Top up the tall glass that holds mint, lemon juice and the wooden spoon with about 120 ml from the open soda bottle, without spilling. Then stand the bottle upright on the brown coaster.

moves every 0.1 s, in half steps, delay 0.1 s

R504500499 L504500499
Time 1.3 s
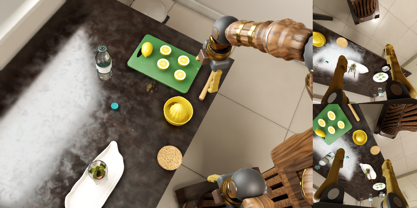C565 R559709373501600499527499404100e591602326 L564721280500600500527500404100e591642214

R503504503 L504502501
R503516503e477536488 L504516501e494536499
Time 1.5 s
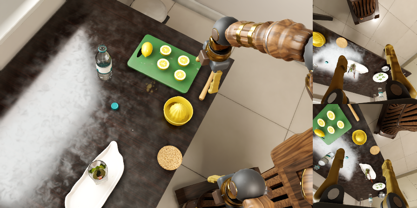C565 R559709373501600499527499404100e591602326 L564721280500600500527500404100e591642214

R505534503e478554490 L504534501e494552499
R504552501e476570491 L502552502e494570499
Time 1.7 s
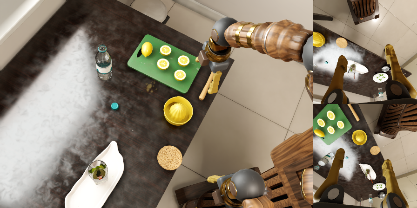C565 R559711373501600499527499404100e591603326 L565723280500600500527500404100e591643214

R504562501e474576491 L502562502e492576502
R502562502e474576491 L502562502e494576501
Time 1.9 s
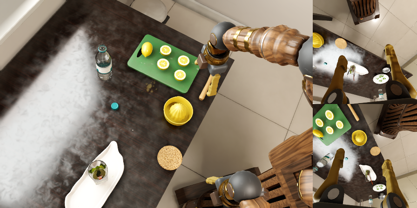C565 R559715373501600499527499404100e591607326 L564727280500600500527500404100e591647214

R503556503e476576491 L505558503e494574499
R503552503e477574488 L504552501e494572499
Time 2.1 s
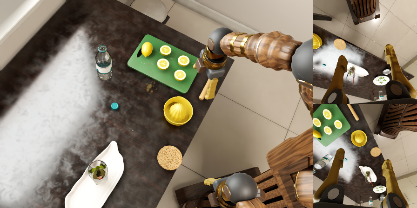C565 R559721373501600499527499404100e590611327 L564733280500600500527500404100e591652214

R505550503e479572488 L504550501e496570499
R505544503e483570485 L504544501e496568499
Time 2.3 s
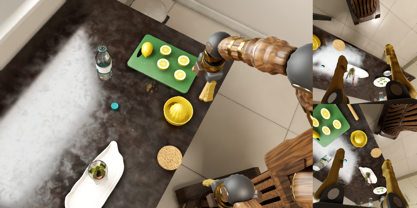C565 R559725373501600499527499404100e590616327 L565737280500600500527500404100e591656214

R502532502e486562483 L502532502e498556498
Re486544483 Le498540498
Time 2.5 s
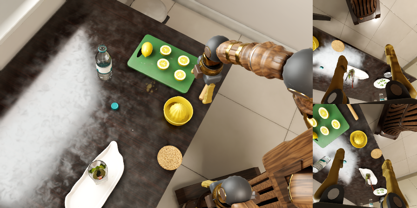C565 R559729373501600499527499404100e590620327 L565741280500600500527500404100e591661214

R502504502
hold
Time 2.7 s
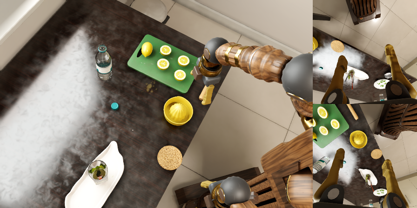C565 R559730373501600499527499404100e591623326 L564742280500600500527500404100e591663214

hold
L504500501
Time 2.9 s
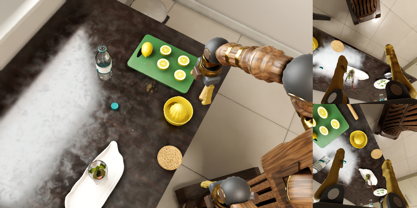C565 R559730373501600499527499404100e591623326 L564742280500600500527500404100e591663214

R500502500498500500500
R491508496495498503500e469524496
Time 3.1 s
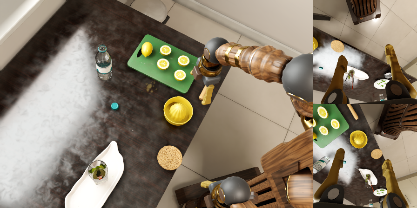C565 R559730373501600499527499404100e591623326 L564742280500600500527500404100e591663214

R473520489490496508500e458528505
R453532481484492514500e446536516
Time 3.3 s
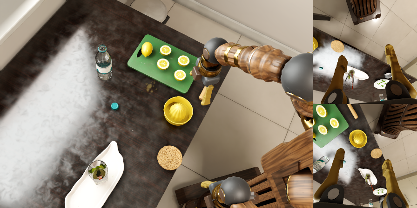C565 R558731372500600498527498404100e591624327 L565742280500600500527500404100e591663214

R433546471479490519500e437542530
R415556465474490524500e429550540
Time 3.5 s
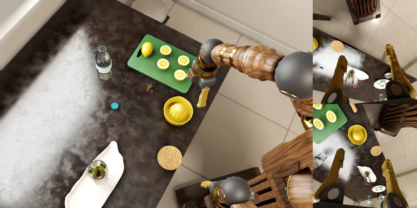C565 R554734370496600493530495405100e588625328 L565742280500600500527500404100e591663214

R400564460469492529500e421560552
R385570459467494536500e417570561
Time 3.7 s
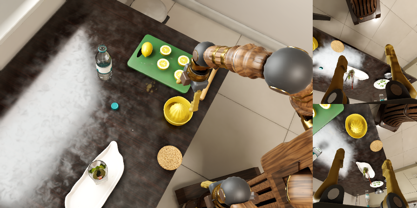C565 R547739367490599486533490406100e584627332 L565742280500600500527500404100e591663214

R374572463466498542500e415580571
R366572473468504550500e419590579
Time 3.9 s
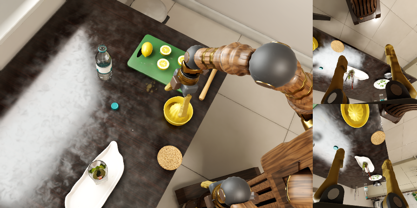C565 R537745363482595476536484408100e578631337 L565742280500600500527500404100e591663214

R363570490471510555500e424598586
R364568513478520558500
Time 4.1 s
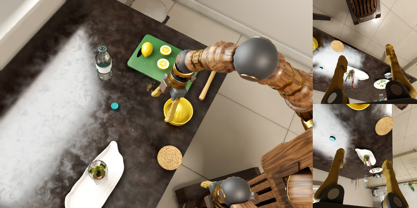C565 R525751361469589468537480409100e573636344 L564742280500600500527500404100e591663214

R367562538484528559500
R376558569490538557500e454612593
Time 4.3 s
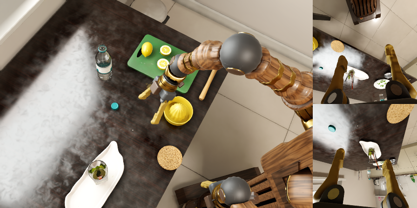C565 R514757362454581464536480409100e568644352 L565742280500600500527500404100e591663214

R392552599497544554500e465616595
R412550627504550548500e479612594
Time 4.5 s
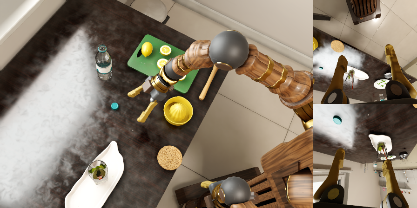C565 R503762367438572467529482406100e564651360 L564742280500600500527500404100e591663214

R435544647509554541500e488608586
R458540658513556534500e496600577
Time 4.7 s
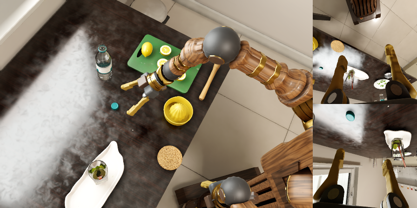C565 R496766377426563477518486403100e563659368 L565742280500600500527500404100e591663214

R479536662516556527500e502592567
R496532656517552521500e506584556
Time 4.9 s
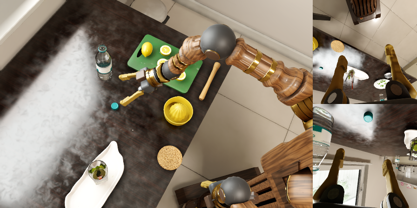C565 R492769390418556491504490401100e563666376 L564742280500600500527500404100e591663214

R509526641515546515500e508574547
R517518619515540511500e507558531
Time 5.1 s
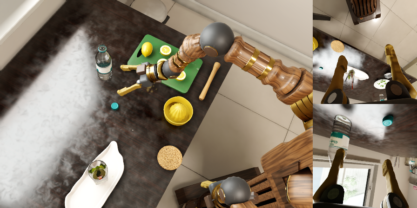C565 R491772402414551506490495401100e564672382 L565742280500600500527500404100e591663214

R520512592511530506500e504544520
R517506560507520505500
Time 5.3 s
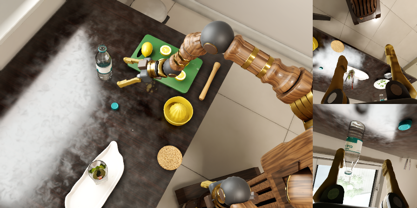C565 R492774412414548517479498402100e566676386 L565742281500600500527500404100e591663214

R511502532
hold
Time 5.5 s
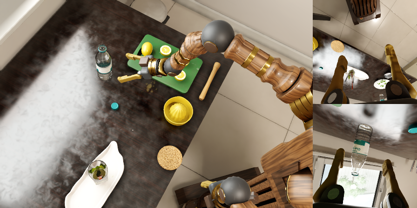C565 R493775417415547522474500403100e567678389 L565742280500600500527500404100e591663214

hold
hold
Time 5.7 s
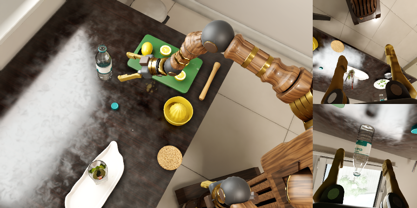C565 R493775417415547523473500404100e567678389 L564742280500600500527500404100e591663214

hold
hold
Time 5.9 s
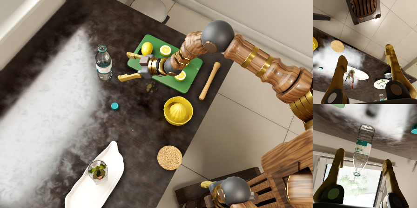C565 R493775417415547524473500404100e567678389 L564742280500600500527500404100e591663214

R504494501
R507494503
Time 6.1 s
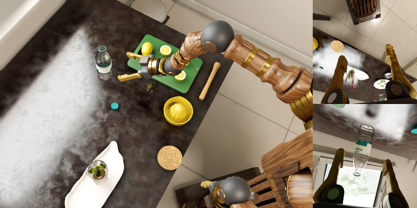C565 R493775417415547524473500404100e567678389 L564742280500600500527500404100e591663214

hold
hold
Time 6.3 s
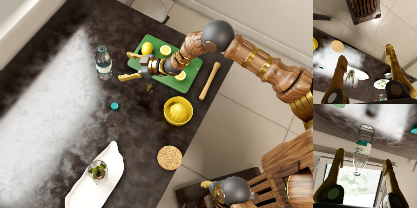C565 R494775417415547524473500404100e567678389 L564742280500600500527500404100e591663214

hold
R493500506
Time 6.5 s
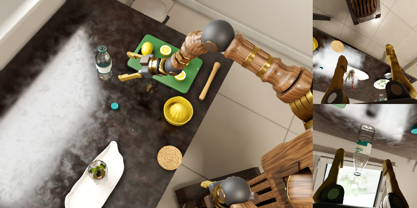C565 R494775418415547524473500404100e567678389 L565742280500600500527500404100e591663214

R483506508
R466518515
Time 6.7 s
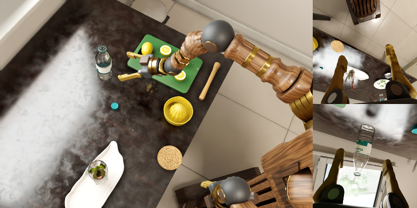C565 R493775418415547524473500404100e567678389 L565742280500600500527500404100e591663214

R451526521
R436534524
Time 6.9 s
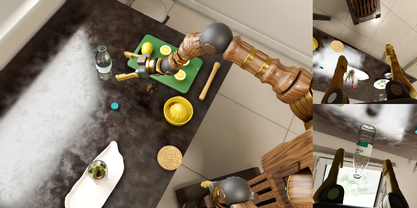C565 R490777419415547523473500404100e567681389 L565742280500600500527500404100e591663214

R426538526
R427538524
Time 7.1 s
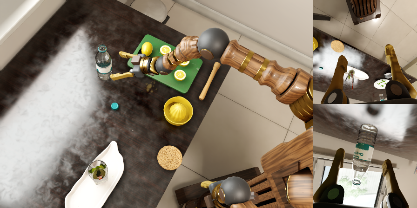C565 R484780421415547523473500404100e566686388 L565742280500600500527500404100e591663214

R437534520
R452526514500500498500
